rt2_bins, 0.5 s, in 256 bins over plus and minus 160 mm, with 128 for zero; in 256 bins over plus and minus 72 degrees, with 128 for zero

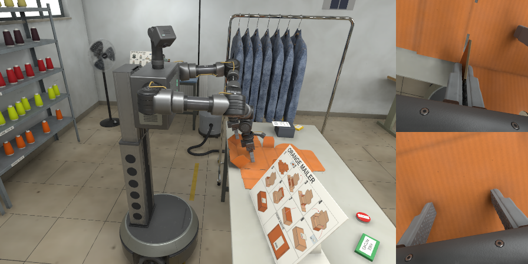R 584 -11 17, 27 1 -96, 5 -100 0, 80. L 499 118 71, 23 3 -97, 6 -100 -1, 3. Base. Camera 377 -1265 795, -8 89 -45, 99 10 2

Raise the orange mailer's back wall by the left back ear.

0 128 128 128 128 128 128 69 153 129 114 128 128 128 175 128 128 128
